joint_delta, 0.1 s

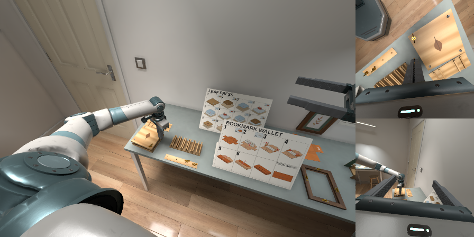R joints 47 16 -7 97 -83 82 -38, 658 -60 575, 11 99 -10, 99 -11 1, 128. L joints 36 53 -49 87 61 -83 10, 569 458 91, 0 0 -100, 25 97 0, 2. Torso joints 903. Base. Camera 125 46 832, 60 39 -70, 54 -84 0

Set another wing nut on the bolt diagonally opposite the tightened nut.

L503510527442515503543498 B500500500
